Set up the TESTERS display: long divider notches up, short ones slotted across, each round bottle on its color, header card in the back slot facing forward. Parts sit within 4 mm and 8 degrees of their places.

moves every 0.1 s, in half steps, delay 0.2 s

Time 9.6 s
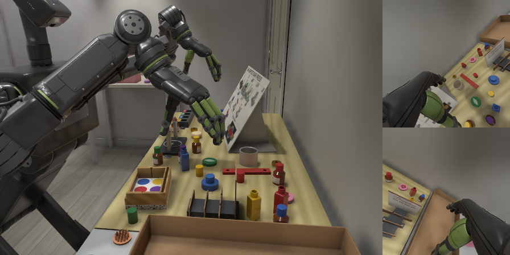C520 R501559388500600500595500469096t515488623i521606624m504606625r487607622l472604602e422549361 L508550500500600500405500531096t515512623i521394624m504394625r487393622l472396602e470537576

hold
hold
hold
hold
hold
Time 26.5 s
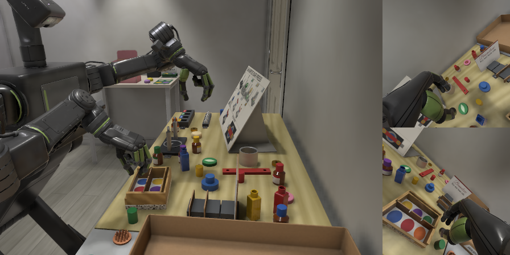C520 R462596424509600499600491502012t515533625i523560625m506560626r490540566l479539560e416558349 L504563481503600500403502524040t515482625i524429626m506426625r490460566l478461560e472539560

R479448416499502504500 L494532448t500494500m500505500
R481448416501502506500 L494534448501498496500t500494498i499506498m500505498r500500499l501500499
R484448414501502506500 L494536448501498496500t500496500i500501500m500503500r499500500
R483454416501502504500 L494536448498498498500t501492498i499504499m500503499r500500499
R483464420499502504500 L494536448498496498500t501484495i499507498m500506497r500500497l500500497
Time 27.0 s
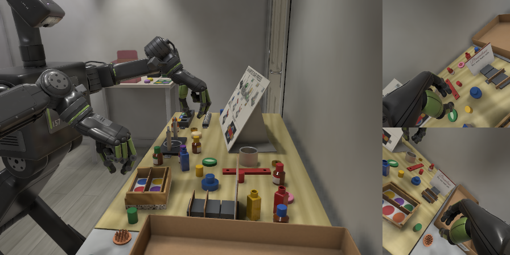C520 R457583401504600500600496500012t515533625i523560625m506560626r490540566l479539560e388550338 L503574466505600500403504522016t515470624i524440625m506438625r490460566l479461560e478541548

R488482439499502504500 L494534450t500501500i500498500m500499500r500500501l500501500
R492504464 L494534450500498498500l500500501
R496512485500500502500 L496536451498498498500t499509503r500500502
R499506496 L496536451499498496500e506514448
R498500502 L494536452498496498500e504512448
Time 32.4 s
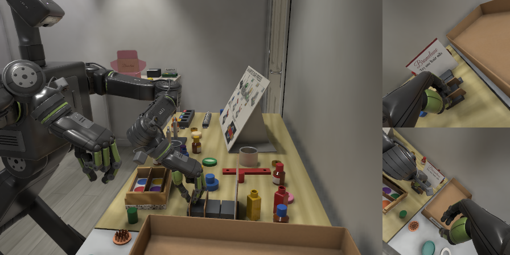C520 R454577382500600500600500498012t515533625i523560625m506560626r490540566l479539560e371550337 L498619422511599501402511515000t515459624i523446625m506446625r490460560l479460554e479563502

L489444508500514500500e508466515
L482446511500522500500r499499499l500499499e510466528
L475458514500530500500e510472538
L471472516500534500500
L471478518500534500500r500498499
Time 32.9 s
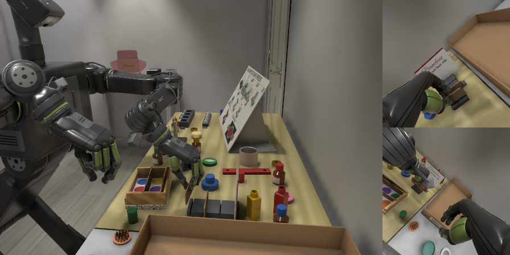C520 R454577382500600500600500498012t515533625i523560625m506560626r490540566l479539560e371550337 L497609423511599500403511521000t515459624i523446625m506446625r490459557l478459552e481557506

L473482516500536500500
L473486516500536500500
L471488516500534502500
L471490516500534502500
L471492516500536500500e501488541
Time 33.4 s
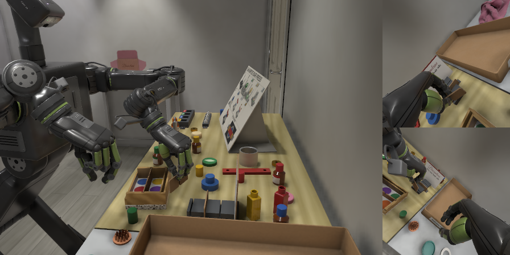C520 R454577382500600500600500498012t515533625i523560625m506560626r490540566l479539560e371550337 L490603426511599497415511551000t515459624i523446625m506446625r490457556l478458551e483554517

L471492518500536500500e500488538
L471492518500536500500
L471494516500536502500
L473494516500534502500
L471494516500534502500
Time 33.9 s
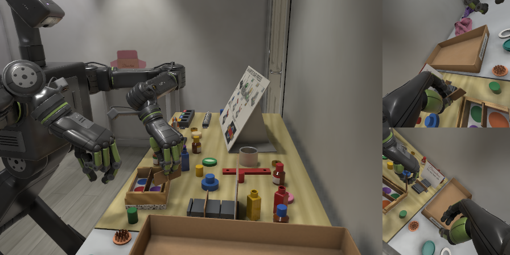C520 R454578382500600500600500498012t515533625i523560625m506560626r490540566l479539560e371550337 L482601430509599494435510576000t515459624i523446625m506446625r490457556l478458551e483552528

L471494516500536500500
L471496516500536500500
L471498516500536502500e494492527
Re498494502 L473500518500536502500e496490524
L473502518500536500500
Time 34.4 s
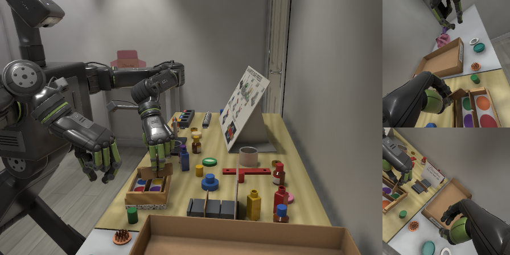C520 R454577382500600500600500498012t515533625i523560625m506560626r490540566l479539560e371550337 L474600434505599491467510594000t515459624i523446625m506446625r490457556l478458551e482552536

L471508516500536500500
L475512514500530500500
L482520511500522502500
L489518506500512502500
L495508503500504500500
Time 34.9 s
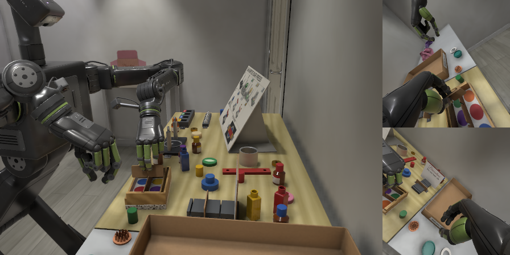C520 R454578382500600500600500498012t515533625i523560625m506560626r490540566l479539560e371549337 L467601438502599490498510599000t515459624i523446625m506446625r490457556l478458551e481551541

hold
hold
L498502502500500498500
L495506503503500496500
L495508503503500494500
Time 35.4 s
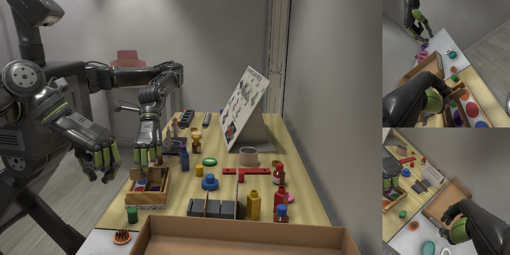C520 R454577382500600500600500498012t515533625i523560625m506560626r490540566l479539560e371549337 L466604438501600490503510599000t515459624i523446625m506446625r490457556l478458551e481553542

L497508504501500496500
L498510502
L498510502498500500500
L500510502
L499510504498500500500
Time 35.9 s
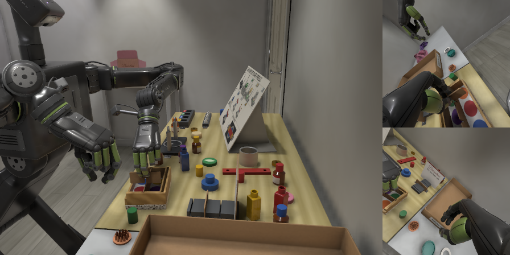C520 R454577382500600500600500498012t515533625i523560625m506560626r490540566l479539560e371549337 L465607438504600491503509600000t515459624i523446625m506446625r490457556l478458551e481554541

L499510504
L499512504
L500514502
L500516502
L499518504
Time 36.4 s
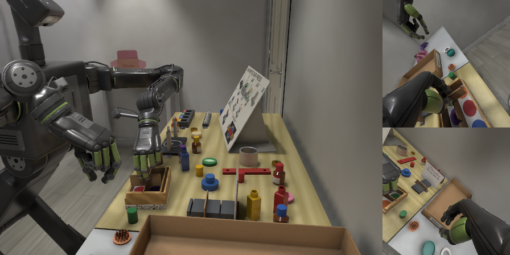C520 R454577382500600500600500498012t515533625i523560625m506560626r490540566l479539560e371549337 L465609438504599490503510599000t515459624i523446625m506446625r490457556l478458551e481556542

L499516504
L499510504500500500500
hold
hold
L497500504t501492498i499505499m500505498
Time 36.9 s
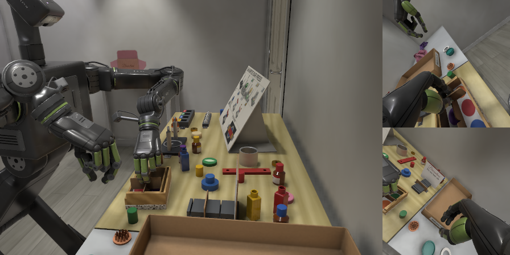C520 R454577382500600500600500498012t515533625i523560625m506560626r490540566l479539560e371549337 L465611438504599490504510599000t515459624i524446625m506446625r490457556l478458551e480557541

L497496504t500499500i500501500m500501500
Lt500502500i500498500m500498500
Lt500503500i500496500m500496500
Lt500503499i500496499m500496499
Lm500497500
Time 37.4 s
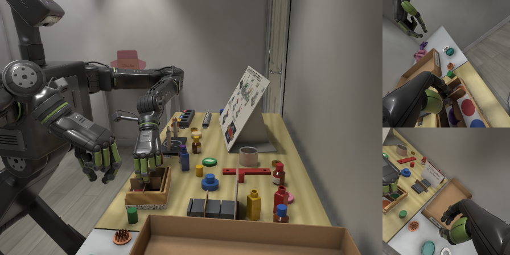C520 R454578382500600500600500498012t515533625i523560625m506560626r490540566l479539560e371549337 L465611438504599490503510599002t515461624i524444625m506444625r490457556l478458551e480557542

Lt500503500i500498500r500502504l500501501
L500496502t500503501r500501503l501502505
Lr500502507l500501504
L500494502t500503500i500498500m500498500r500500504l500501503
L498480502r500500504l500500502e502482500
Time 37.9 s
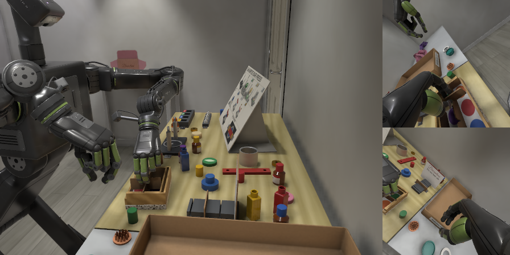C520 R454577382500600500600500498012t515533625i523560625m506560626r490540566l479539560e371549337 L465611438504599490503510599010t515465624i524440625m506441625r490458559l478460554e480557542

L500462502500498500500r500500502
L511452498500488500500r500500502l501500502
L524450492498476500500
L530462489498468500500r500500501l500500502
L534476487498464502500r500501501l500500501
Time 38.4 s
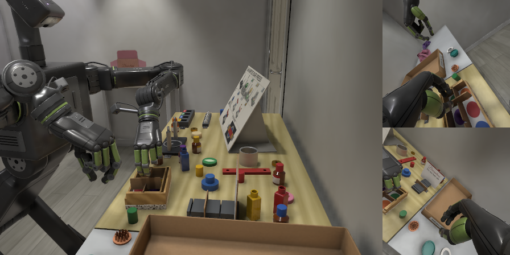C520 R454577382500600500600500498012t515533625i523560625m506560626r490540566l479539560e371550337 L467603438505599490497510599014t515468624i524438625m506439625r490459564l478460558e481553541

L537484486498464502500
L537488486500464500500l501501501
L534490487500464498500
L534492487500464498500
L537496486498464500500
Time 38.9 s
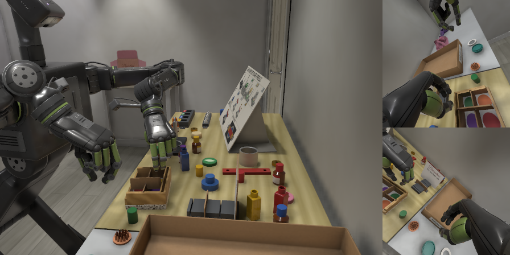C520 R454578382500600500600500498012t515533625i523560625m506560626r490540566l479539560e371550337 L477598434507599491466510593014t515468624i524438625m506439625r490460566l479461559e482551537

L537496486498462500500e504496464
L536498488500462500500e504494464
L534498487500464500500e503498460
L534500487500464500500e502502462
L534498487498464500500e501500460
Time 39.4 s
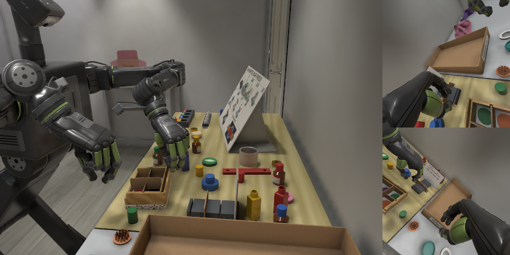C520 R454577382500600500600500498012t515533625i523560625m506560626r490540566l479539560e371549337 L487598430509599494436511576014t515468624i524438625m506439625r490460566l479461560e483550528

L534500487498464500500e499496457
L535504485500464500500e499500457
L535506485500464500500
L537508486500464500500
L536516488500464500500
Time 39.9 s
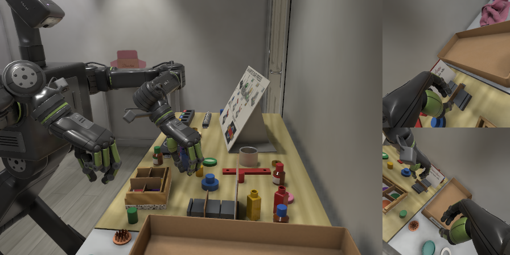C520 R454578382500600500600500498012t515533625i523560625m506560626r490540566l479539560e371550337 L496599426510599496416510553014t515468624i524438625m506439625r490460566l479461560e483550518

L534522487500464498500
L533536487500466498500
L528548488498470500500
L517548495498482500500
L506536499
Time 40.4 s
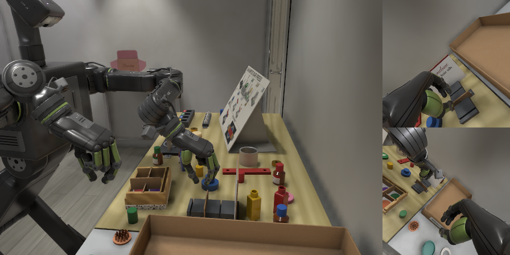C520 R454578382500600500600500498012t515533625i523560625m506560626r490540566l479539560e371550337 L507606421511599500403511520014t515468624i524438625m506439625r490460566l479461560e481554505

L500520502500498500500
hold
hold
hold
L499504504500502498500e500496498
L499512504
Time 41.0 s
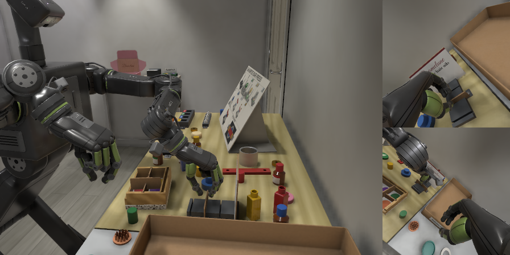C520 R454577382500600500600500498012t515533625i523560625m506560626r490540566l479539560e371550337 L508613421511599501402510514014t515468624i524438625m506439625r490460566l479461560e480559501

L499516504
L500518502
L500520502
L498516502
L498508502
